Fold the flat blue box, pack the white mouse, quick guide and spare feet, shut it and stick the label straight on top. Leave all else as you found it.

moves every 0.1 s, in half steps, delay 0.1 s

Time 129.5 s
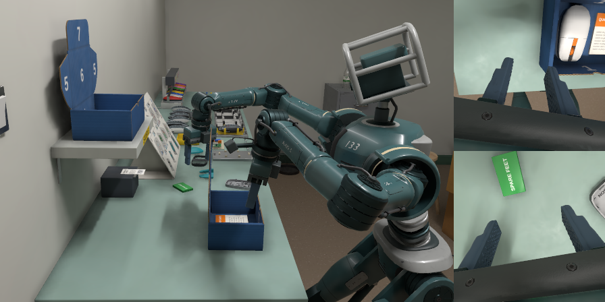C517 R475630618492599510578500562072e543575651 L521612500483597517522487597040e569581427

R486512492500500502496 L508488416508536494500
L506492448504522498500
L502496480
L500500500
L500500502
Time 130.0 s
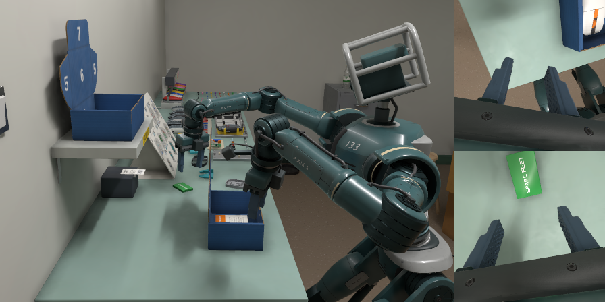C517 R472633617491599511578500562068e541576650 L522610486490596524541482589040e577584423

hold
hold
R484530520
R470560540500498498500
R466578548
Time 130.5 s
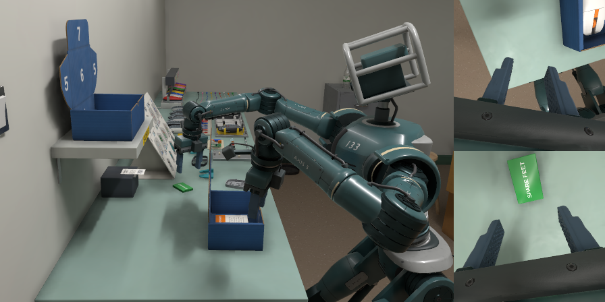C517 R468639621492599511578500563068e540579650 L522610486490597524541482590040e577584423

R470576542502498500500
R482568528
R492558512
R498534502
hold
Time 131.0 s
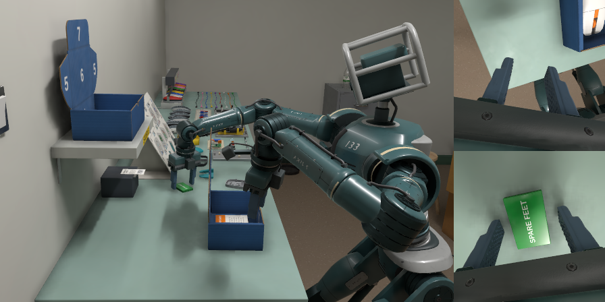C517 R464655627492599511578499563068e538588649 L522610486490597524541482590040e577584423

hold
R500500500500500500496
hold
R500500500
R500498500500500500496
hold
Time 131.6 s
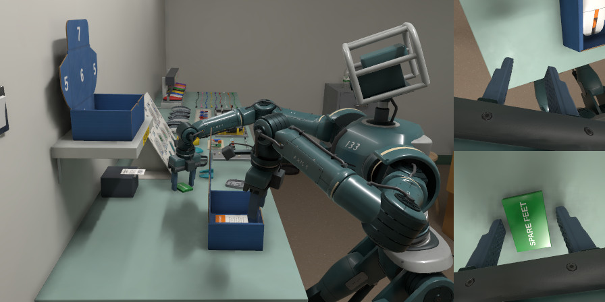C517 R464655627492599511577499563060e538588649 L522610486490597524541482590040e577584423

R500500500500500500496
hold
R500500500500500500496
hold
R500500500500500500496
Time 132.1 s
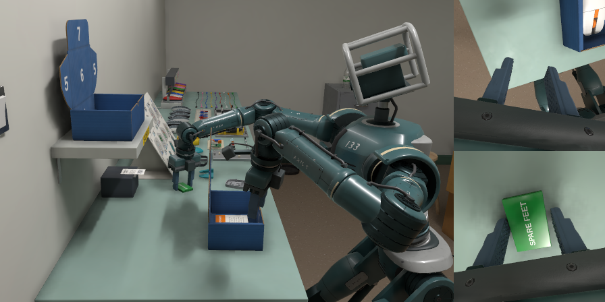C517 R464655627492599511577499563052e538588649 L522610486490597524541482590040e577584423

hold
R500500500500500500496
hold
R500500500500500500496
hold
R500500500500500500496
hold
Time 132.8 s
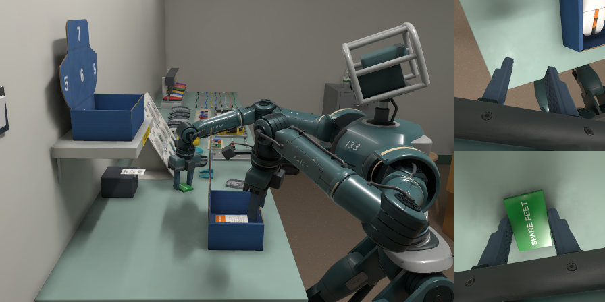C517 R464655627492599511578499563044e538588649 L522610486490597524541482590040e577584423

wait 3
R500462496
R504426492
R514410480e512452504
R526420470
R530424462
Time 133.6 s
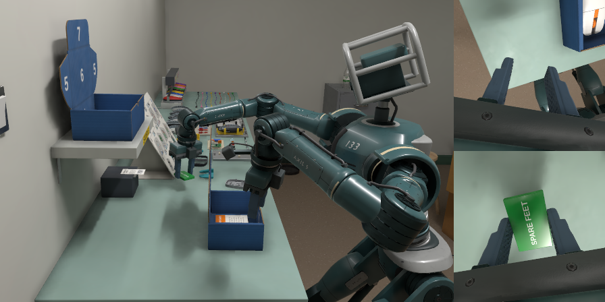C517 R467638623491599511577499563044e540579649 L522610486490597524541482590040e577584423

R538426464498498500500
R560438488498488500500
R584454512500478500500
R598468508500472498500
R602476486500470498500
